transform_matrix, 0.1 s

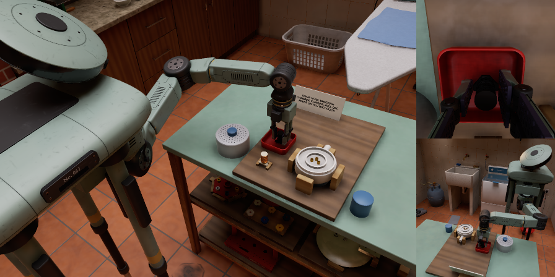R 663 -281 879, 0 0 -100, -4 -100 0, 33. Camera -187 -663 1696, 58 49 -66, 57 -81 -10
matrix: 0.999 -0.038 0.002 0.663 -0.038 -0.999 0.000 -0.281 0.002 0.000 -1.000 0.879; gripper: 0.033

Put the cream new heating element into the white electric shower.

matrix: 0.999 -0.038 0.002 0.663 -0.038 -0.999 0.000 -0.281 0.002 0.000 -1.000 0.885; gripper: 0.040
